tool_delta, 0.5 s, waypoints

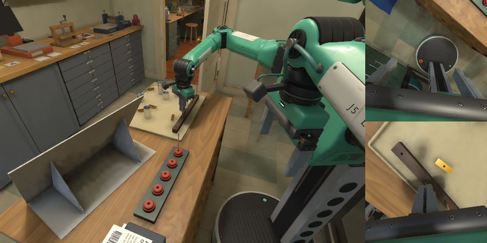R 16 529 807, 0 100 0, -63 0 77, 3. L 204 284 295, 0 100 0, -7 0 100, 110. Base. Camera 614, 2 60 80, 100 -3 0

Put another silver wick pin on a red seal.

R505478441500500496497 L500500500 B500500500
